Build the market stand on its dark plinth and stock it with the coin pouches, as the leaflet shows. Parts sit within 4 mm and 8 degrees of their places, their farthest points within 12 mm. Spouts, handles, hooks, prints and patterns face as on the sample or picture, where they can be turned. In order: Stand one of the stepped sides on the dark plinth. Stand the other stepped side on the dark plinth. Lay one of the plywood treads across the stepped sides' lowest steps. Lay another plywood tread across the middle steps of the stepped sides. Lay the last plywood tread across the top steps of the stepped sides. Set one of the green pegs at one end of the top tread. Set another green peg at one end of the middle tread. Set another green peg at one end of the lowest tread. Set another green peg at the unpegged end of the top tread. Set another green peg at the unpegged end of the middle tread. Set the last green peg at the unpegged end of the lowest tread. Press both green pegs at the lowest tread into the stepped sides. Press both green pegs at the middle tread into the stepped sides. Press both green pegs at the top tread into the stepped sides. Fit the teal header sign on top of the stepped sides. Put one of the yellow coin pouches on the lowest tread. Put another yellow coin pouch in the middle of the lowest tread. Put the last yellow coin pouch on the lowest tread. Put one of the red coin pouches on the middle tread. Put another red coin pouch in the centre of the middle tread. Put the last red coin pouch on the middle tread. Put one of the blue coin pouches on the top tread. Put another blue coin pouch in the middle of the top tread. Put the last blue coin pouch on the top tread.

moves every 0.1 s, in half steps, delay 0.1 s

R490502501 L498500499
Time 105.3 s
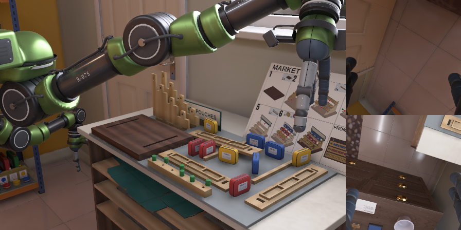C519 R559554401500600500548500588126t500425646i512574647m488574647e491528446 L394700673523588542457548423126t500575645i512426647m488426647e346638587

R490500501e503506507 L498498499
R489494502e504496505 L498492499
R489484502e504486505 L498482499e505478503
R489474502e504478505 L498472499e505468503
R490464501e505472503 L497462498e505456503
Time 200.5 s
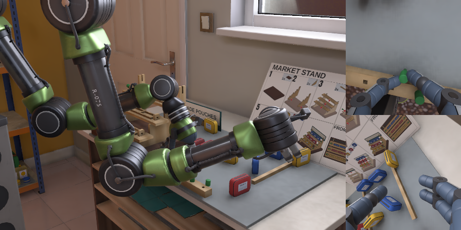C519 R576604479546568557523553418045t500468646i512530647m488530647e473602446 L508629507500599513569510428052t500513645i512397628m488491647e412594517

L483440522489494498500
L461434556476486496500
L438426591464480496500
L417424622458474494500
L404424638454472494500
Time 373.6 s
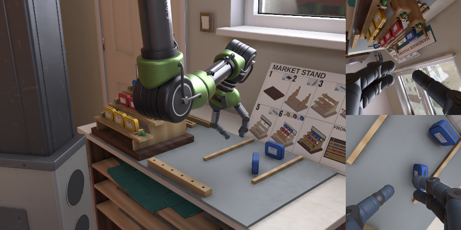C519 R552613514527596500595474485026t500478646i512521647m488521647e499559444 L398563602592538489527459587025t500522646i512480647m488480647e370545511

R574550475491518503500
R538534489494510501500
hold
R505506496
hold
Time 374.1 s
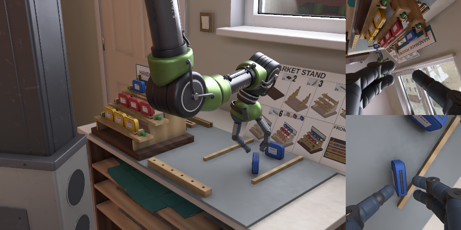C519 R562619510525597494594474478026t500478646i512521647m488521647e504558448 L398563602592538489527459587025t500522646i512480647m488480647e370545510

hold
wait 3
R498500499
R497500501
hold
hold
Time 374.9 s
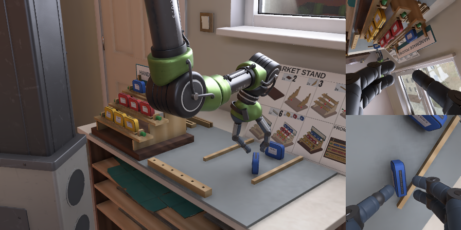C519 R562620510525597494594474478026t500478646i512521647m488521647e504558448 L398563602592538489527459587025t500522646i512480647m488480647e370545510

hold
R501498498
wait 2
R502518497501502498500
R505538496
R505554496498502499500
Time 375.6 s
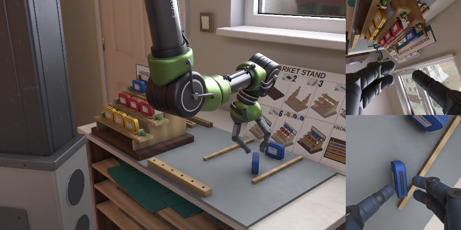C519 R562622510526596494594474477026t500478646i512521647m488521647e504558448 L398563602592538489527459587025t500522646i512480647m488480647e370545510

R505556496
R505540496
R502524497
hold
R499502497
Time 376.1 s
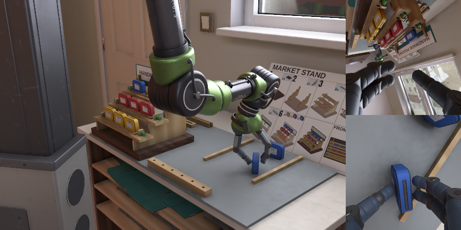C519 R563629510526596493594473477026t500478646i512521647m488521647e505558449 L398563602592538489527459587025t500522646i512480647m488480647e370545510

hold
hold
Rt500505500i500496500m500495500
R501500498t500506500i500495500
Rt500506500i500495500m500494500
Rt500504500i500495500m500495500
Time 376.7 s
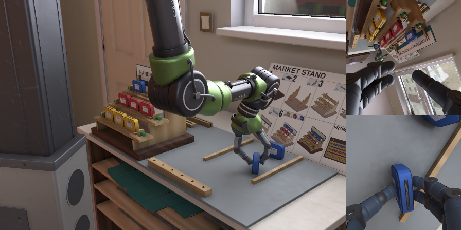C519 R563629510526596493594473477017t500483646i512517647m488517647e505558449 L398563602592538489527459587025t500522646i512480647m488480647e370545510

R499500497t500505498i500497499m500496499
Rt500506498i500496499m500496499
Rt500506498m500496499
R498496499
R498480499
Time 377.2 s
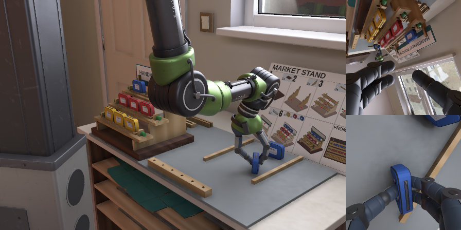C519 R563629510526596493594473477008t500488645i512514646m488513646e505558449 L398563602592538489527459587025t500522646i512480647m488480647e370545510

R492462502503498499500
R462440511508494498500t500501500m500499500
R425424523514488497500i500499500
R391414538519482496500t500500501
R368410547522480495500
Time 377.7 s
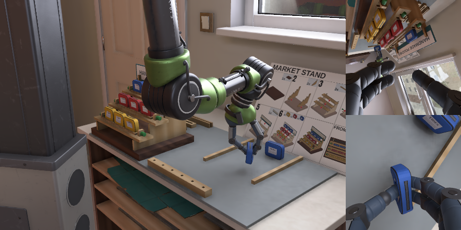C519 R554619514527596500594473480008t500488645i512513646m488513647e499559444 L398563602592538489527459587025t500522646i512480647m488480647e370545510

R358410555522476495500
R354414562520472494500
R356418570519468493500
R357422576516466494500
R360426585514464493500t500501499
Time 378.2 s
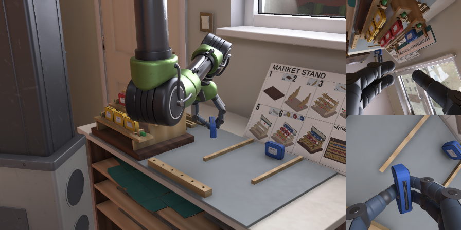C519 R526602527530594518595470495008t500487646i512513646m488513647e494559437 L398563602592538489527459587025t500522646i512480647m488480647e370545511

R364432595512462493500
R369438605507460493500
R374444616504456493500
R382450628502456494500
R390456638498454496500
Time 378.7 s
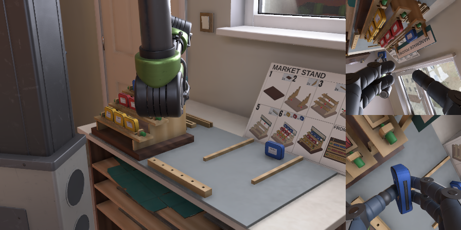C519 R501590548529591530592465519008t500487645i512513646m488513647e495558452 L398563602592538489527459587025t500522646i512480647m488480647e370545511

R400466648495454497500
R413474654491454499500
R428486656488458500500
R445496648487462501500
R465506616489470502500
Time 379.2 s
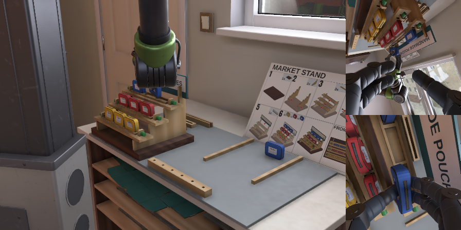C519 R484586579521592532581465547008t500487645i512513646m488513647e491547484 L398563602592538489527459587025t500522646i512480647m488480647e370545510

R481512576493478503500
R494510539
hold
hold
hold
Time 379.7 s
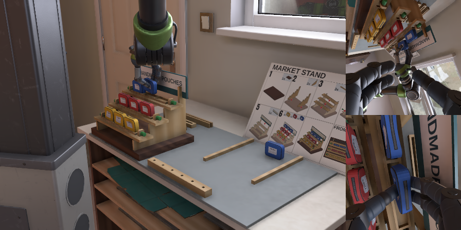C519 R481588589517594531577468555008t500487645i512513646m488513647e491540495 L398563602592538489527459587025t500522646i512480647m488480647e370545510

hold
hold
R502504497494498501500
R505506496492498502500
R505512496492498502500
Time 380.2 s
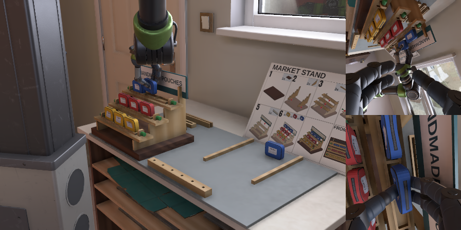C519 R481588589516594529577469557008t500487645i512513646m488513647e491539496 L397563602592538489527459587025t500522646i512480647m488480647e370545510

R504518498493498500500
R498520503485498490500
R494516508478500483500
R494508508479500484500
R496504502486500488500
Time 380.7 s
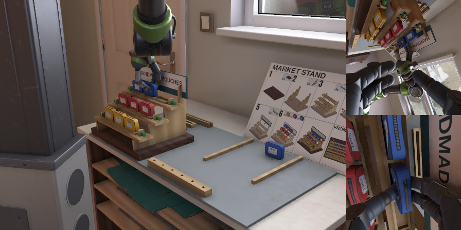C519 R481592590521596520575471560008t500487645i512513646m488513647e490535501 L398563602592538489527459587025t500522646i512480647m488480647e370545510

hold
hold
hold
hold
R502498497
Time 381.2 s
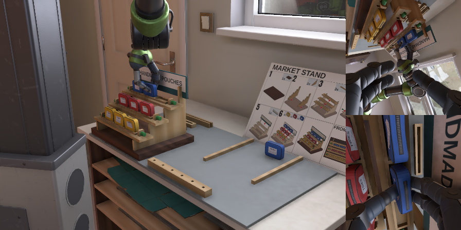C519 R481592590524596516574471561008t500487645i512513646m488513647e488531505 L398563602592538489527459587025t500522646i512480647m488480647e370545510

R501498498
Rm500500499
Rt500497500i500502500m500502500
Rt500494500i500505500m500505500
Rt500493500m500506500
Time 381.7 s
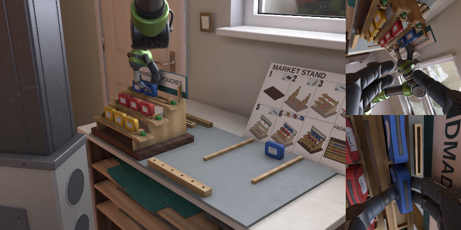C519 R480592590524596516574471561012t500485645i512515646m488514646e488531505 L397563602592538489527459587025t500522646i512480647m488480647e370545510

Rt500495500
hold
hold
hold
hold
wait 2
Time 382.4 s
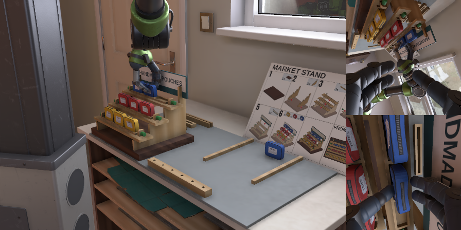C519 R481592590524596516574471561021t500480645i512518646m488519646e488531505 L398563602592538489527459587025t500522646i512480647m488480647e370545510

R503498495
hold
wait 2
R499476494t500498500i500503500m500502500
R498458492503502499500
R498450477514512500500t500498500
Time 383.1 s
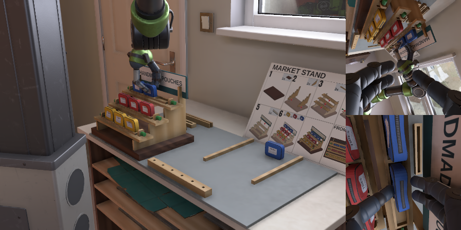C519 R481591590524596516574471561022t500480645i512519646m488520646e488531505 L398563602592538489527459587025t500522646i512480647m488480647e370545510

R501456458528524502500
R517472430547536502500
R534484408559546501500
R558498390568550499500
R586508377570550499500
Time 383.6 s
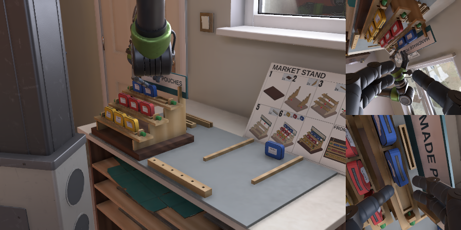C519 R483585580529589534583459537025t500478645i512521646m488521646e489545487 L397563602592538489527459587025t500522646i512480647m488480647e370545510

R612516373569544497500
R632524376559534498500
R645530385549522499500
R653536395535510497500
R656542404526500498500
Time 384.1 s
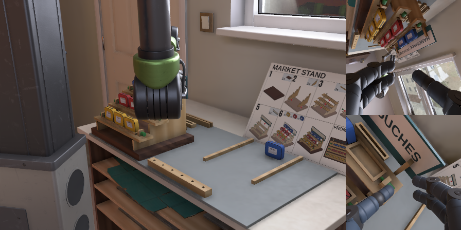C519 R509589556541569560588452496025t500478645i512521646m488521646e494559437 L398563602592538489527459587025t500522646i512480647m488480647e370545511

R658544413516492498500
R659548418507484500500
R662552425499478502500
R663554430492472504500
R664556436486466507500
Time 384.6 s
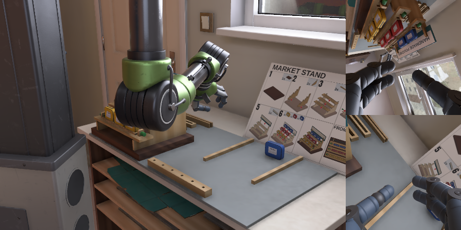C519 R540599541533566567588453503025t500478645i512521646m488521646e490559432 L398563602592538489527459587025t500522646i512480647m488480647e370545511

R666560441478460507500
R667564447472454510500
R666566451466450511500
R660568457461446512500
R638562464461450512500
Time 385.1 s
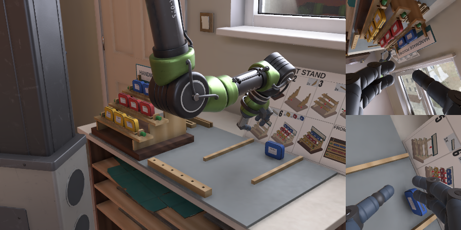C519 R568611531512577563586460533025t500478645i512521646m488521646e505558447 L398563602592538489527459587025t500522646i512480647m488480647e370545511

R605554476466458511500
R566538486475470510500
R533522493
hold
hold
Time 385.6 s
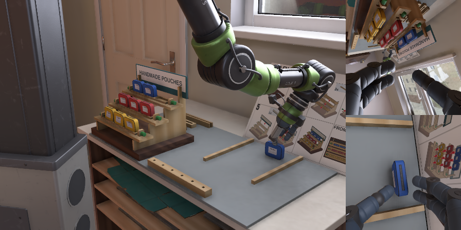C519 R585621527492587548577474559025t500478645i512521646m488521646e533547464 L398563602592538489527459587025t500522646i512480647m488480647e370545510

hold
hold
hold
hold
hold
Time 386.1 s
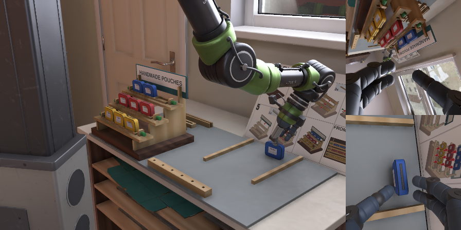C519 R585621527493588547577475559025t500478645i512521646m488521646e533546464 L398563602592538489527459587025t500522646i512480647m488480647e370545510

R498498499
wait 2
R492514509501494498500
R486530517503490499500
R483546525
R485550523
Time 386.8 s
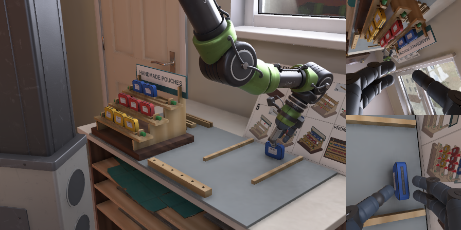C519 R584624530491587548574474561025t500478645i512521646m488521646e534545466 L398563602592538489527459587025t500522646i512480647m488480647e370545510

R487538516
R493520507
hold
hold
hold
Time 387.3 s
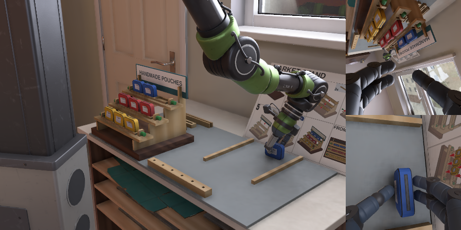C519 R583629532491587548574474562025t500478645i512521646m488521646e536544469 L398563602592538489527459587025t500522646i512480647m488480647e370545510

hold
Rt500504500i500497500m500497500
R501500498t500505500i500496500m500496500
Ri500496500m500496500
Rt500505500i500496500m500496500
Ri500496500m500496500
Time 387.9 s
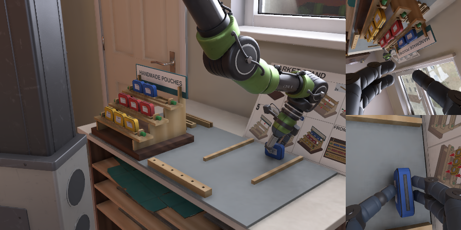C519 R583630532491587548574474562018t500482645i512518646m488517646e536543469 L398563602592538489527459587025t500522646i512480647m488480647e370545510

Rt500503499i500499500m500499500
Rt500505498i500497499m500497499
R498496499i500497499m500497499
R496480499
R488464504501502498500
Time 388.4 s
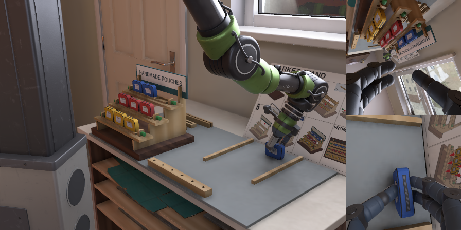C519 R583630532491587548574474562011t500487644i512515646m488515646e536543469 L398563602592538489527459587025t500522646i512480647m488480647e370545510

R456448516504502493500
R417438527510504492500
R380430533514504490500
R355422534517506489500
R342416532517506489500
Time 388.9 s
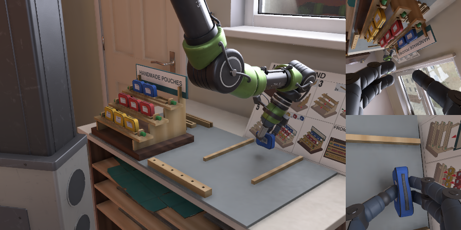C519 R571619537496585552574468559009t500488644i512514646m488514646e519553461 L398563602592538489527459587025t500522646i512480647m488480647e370545510

R337414529518506490500
R337412529516504494500
R338412528517504497500
R340412531514502500500
R343414535512500503500
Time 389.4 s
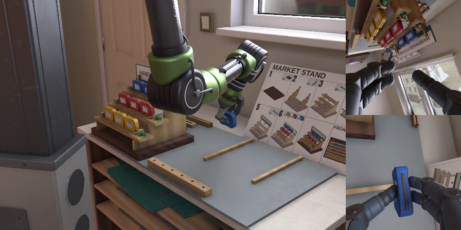C519 R540602543503580560574457552009t500488644i512514646m488513646e500558447 L398563602592538489527459587025t500522646i512480647m488480647e370545510

R344416544510498507500
R347420555508496510500
R351426574503496514500
R357438590499494516500
R371460609496492517500
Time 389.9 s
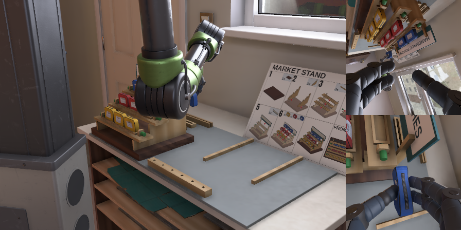C519 R510587554499577564575458551009t500488644i512514646m488513646e498558450 L398563602592538489527459587025t500522646i512480647m488480647e370545511

R391484618492492516500
R423512598494492513500
R455530568494496508500
R480530535
hold
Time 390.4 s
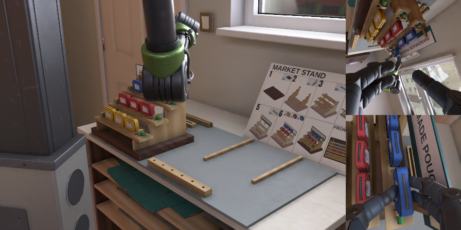C519 R492587574490579560576467555009t500488644i512514646m488513646e498555466 L398563602592538489527460587025t500522646i512480647m488480647e370545510

R501506503501498503500
hold
hold
hold
hold
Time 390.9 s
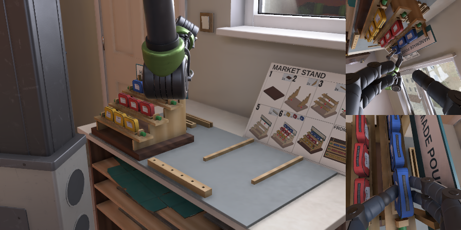C519 R491588575489579560576468556009t500488644i512514646m488513646e498555467 L398563602592538489527459587025t500522646i512480647m488480647e370545510

R502498497
hold
R504498493
hold
hold
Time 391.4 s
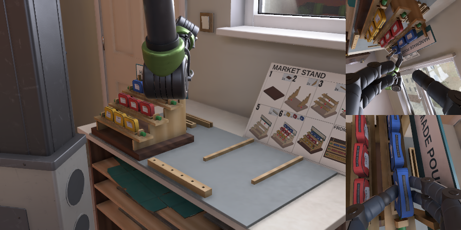C519 R492588575489579560576468556009t500488644i512514646m488513646e498555467 L398563602592538489527459587025t500522646i512480647m488480647e370545510

hold
hold
R503502499499504504500
R506508499500506507500
R506514499
R503518499498502503500
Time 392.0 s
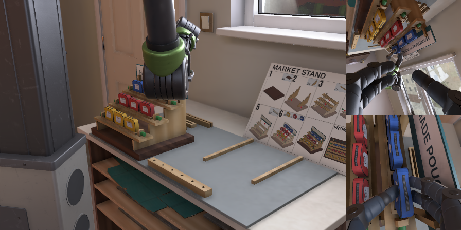C519 R492589575488579560578470554009t500488644i512514646m488513646e499555466 L398563602592538489527459587025t500522646i512480647m488480647e370545510

R498518503487500494500
R494516508479500484500
R494508508479500484500
hold
hold
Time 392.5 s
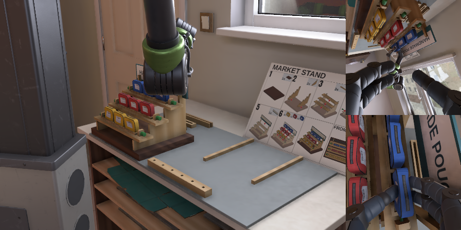C519 R492592576494585552576471557009t500488644i512514646m488513646e498553472 L398563602592538489527459587025t500522646i512480647m488480647e370545510

hold
hold
hold
Rt500499500i500501500m500501500
Rt500496501i500503501m500503501
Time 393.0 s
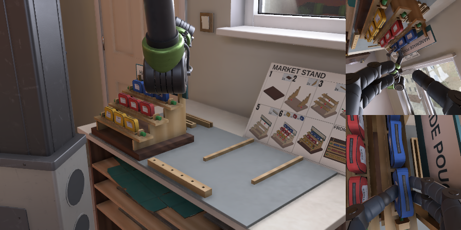C519 R492592576494586551576471558009t500487644i512514646m488514646e498553472 L398563602592538489527459587025t500522646i512480647m488480647e370545510

Rt500493501i500504501m500505501
Rt500494501i500504501
hold
hold
hold
R503476495498502499500t500496500i500504500m500504500
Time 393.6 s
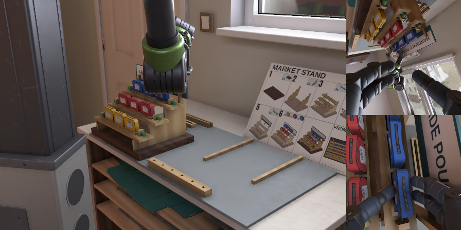C519 R492592576494586552576471558020t500481645i512518647m488518647e498553472 L398563602592538489527459587025t500522646i512480647m488480647e370545510

R502456489t500495500i500505500m500505500
R504442472508494503500
R503444445519486508500
R501450405534474513500
R497454371548466517500
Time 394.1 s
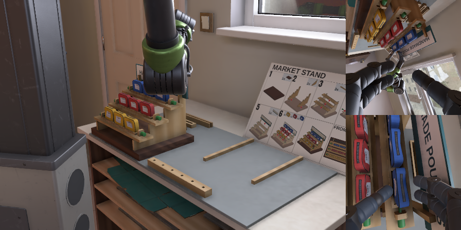C519 R492584571491583555575469559030t500476645i512523647m488523647e498555465 L398563602592538489527459587025t500522646i512480647m488480647e370545510

R491454346558464517500
R486454335561464514500
R484454339559470508500
R483458352553476504500
R484464382542482501500
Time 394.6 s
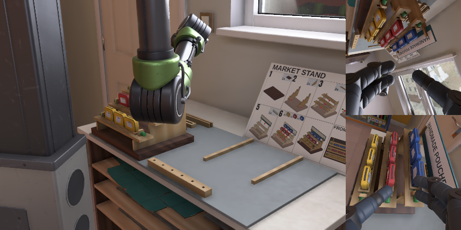C519 R490576546471559575565455561030t500476645i512523647m488523647e493559435 L398563602592538489527459587025t500522646i512480647m488480647e370545510

R487472415531488501500
R491482451519492500500
hold
R499496490
hold
